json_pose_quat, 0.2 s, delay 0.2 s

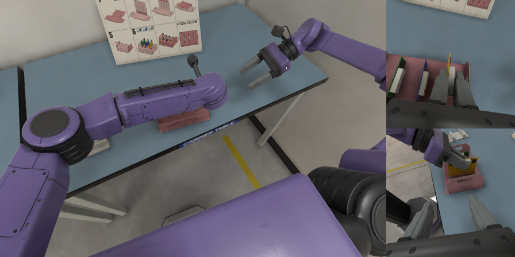R 480 -352 158, 4 82 -57, 100 -5 0, 64. L 543 -182 106, 71 -4 -70, -7 -100 -2, 16. Base. Head -20 60. Camera 112 -23 614, 47 -17 -87, -34 -94 0
{"right": {"position": [0.480, -0.352, 0.158], "rotation": [0.318, -0.644, -0.610, -0.336], "gripper": 0.064}, "left": {"position": [0.543, -0.182, 0.106], "rotation": [0.006, 0.921, -0.037, 0.387], "gripper": 0.016}, "base": [0.000, 0.000, 0.000], "head": [-0.349, 1.052]}

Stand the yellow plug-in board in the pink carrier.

{"left": {"position": [0.544, -0.182, 0.095], "rotation": [0.008, 0.908, -0.037, 0.418], "gripper": 0.000}}
